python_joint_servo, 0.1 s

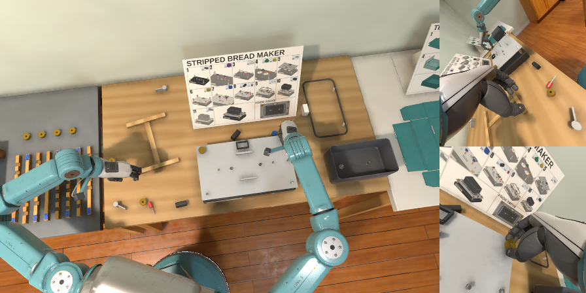R joints 102 37 -87 70 72 -59 30, 706 -242 104, -1 0 -100, 99 13 0, 14, tips 8 32 123, 24 59 125, 7 63 125. L joints 99 78 -76 127 106 -63 -17, 420 243 142, 0 0 -100, -44 90 0, 34, tips 16 -22 125, 24 -71 126, 6 -71 125. Torso joints 211. Base. Camera 268 -125 1195, 31 8 -95, 26 -97 0
right.servo_j([1.782, 0.642, -1.521, 1.215, 1.251, -1.038, 0.523])
right.gripper.move(0.014)
right.move_thumb(0.008, 0.032, 0.123)
right.move_index(0.024, 0.059, 0.125)
right.move_middle(0.007, 0.063, 0.125)
left.servo_j([1.732, 1.370, -1.324, 2.215, 1.850, -1.106, -0.291])
left.gripper.move(0.034)
left.move_thumb(0.016, -0.022, 0.125)
left.move_index(0.024, -0.071, 0.126)
left.move_middle(0.006, -0.071, 0.125)
torso.move(0.211)
base.move(0.000, 0.000, 0.000)

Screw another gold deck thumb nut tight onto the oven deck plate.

right.servo_j([1.803, 0.626, -1.555, 1.237, 1.158, -1.096, 0.742])
right.gripper.move(0.000)
right.move_thumb(0.022, 0.061, 0.111)
right.move_index(0.022, 0.047, 0.120)
right.move_middle(0.006, 0.047, 0.118)
left.servo_j([1.733, 1.368, -1.324, 2.216, 1.849, -1.107, -0.287])
left.move_thumb(0.015, -0.022, 0.125)
left.move_middle(0.007, -0.072, 0.126)
